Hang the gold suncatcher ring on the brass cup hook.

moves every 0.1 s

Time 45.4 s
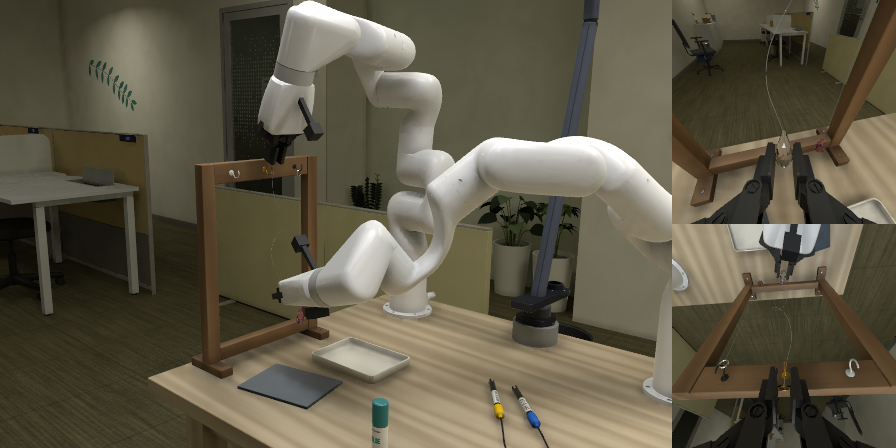C511 R465530568475593527426500432013e541496634 L471600561449533580584500554018e595530523

R501501500506493506500 L490517511501500501500
R501501499505495505500 L491514508501500501500
R500499500502497503500 L493512505
R500500500 L495508504501500501526
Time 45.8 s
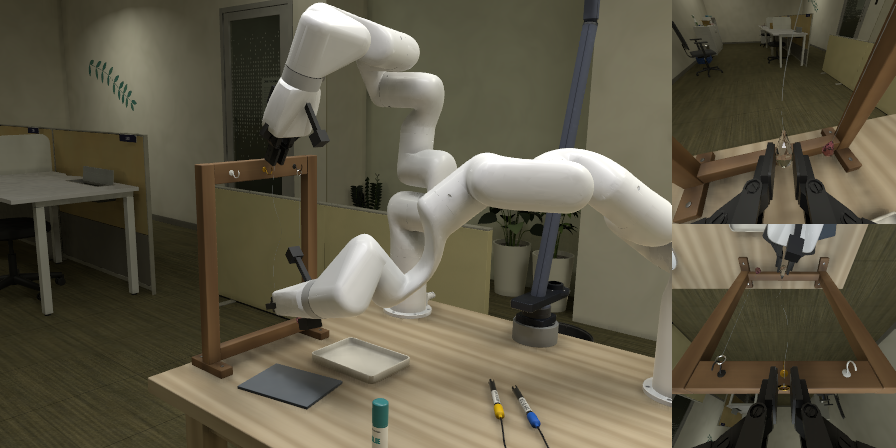C511 R466530568466589531432500427013e542496635 L468607565449531580584500554018e591537523

L497504502
hold
hold
hold
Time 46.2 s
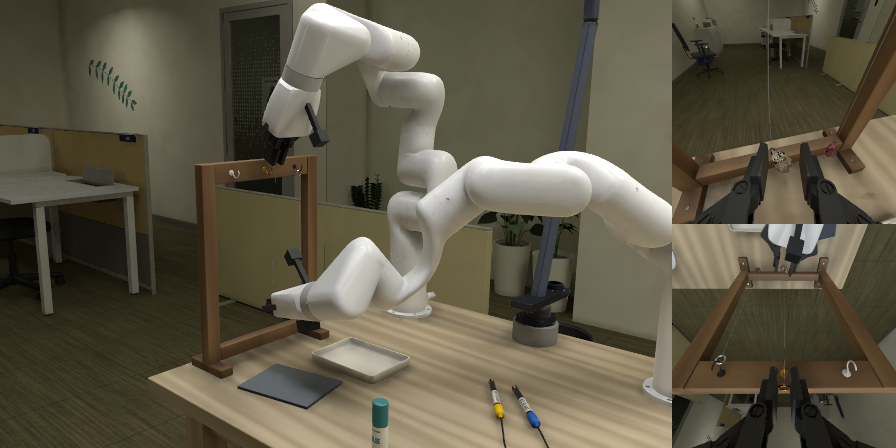C511 R466530568467589531432500427013e543496635 L467607566449531580584500554038e590538523

hold
hold
hold
hold
